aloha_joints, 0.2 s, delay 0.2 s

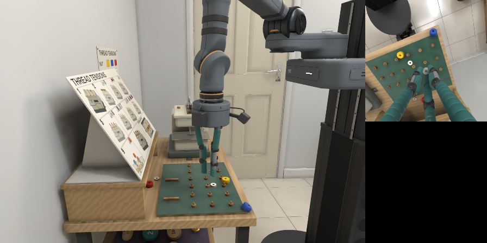R joints -9 -26 58 117 0 5 11, 475 213 98, 1 1 -100, -37 93 1, 17. Torso joints 863. Base. Camera 561 832 413, -2 -96 -26, -100 2 -2
[-0.165, -0.458, 1.010, 2.047, 0.008, 0.081, 0.196, 0.14, 0.863, 0.000, 0.000, 0.000]

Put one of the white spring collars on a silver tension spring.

[0.004, -0.439, 0.819, 2.226, -0.003, 0.106, 0.007, 0.08, 0.863, 0.000, 0.000, 0.000]
